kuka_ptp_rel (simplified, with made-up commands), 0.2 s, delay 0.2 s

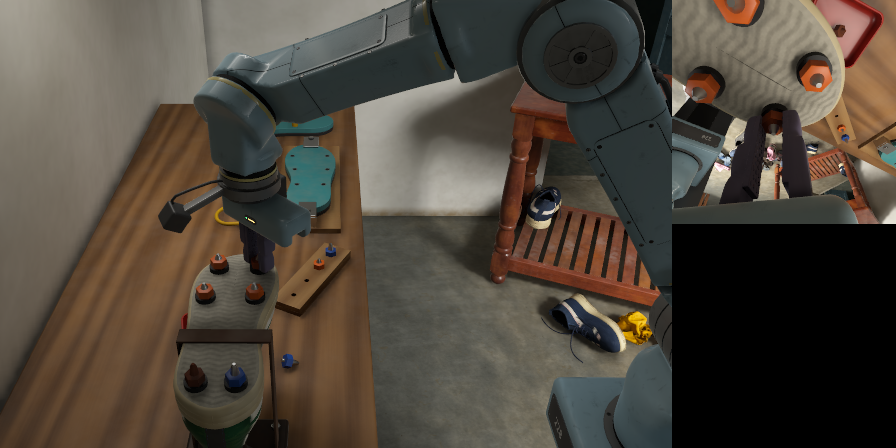R joints 1 28 -12 87 -16 77 97, 587 -85 204, 0 0 -100, 74 -68 1, 15. Torso joints 423. Camera 491 570 681, 0 -83 -55, -100 0 1

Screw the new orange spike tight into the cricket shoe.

PTP_REL {A1 -4.08, A2 0.30, A3 -6.21, A4 0.70, A5 3.18, A6 0.14, A7 20.86}
GRIP(0.3)
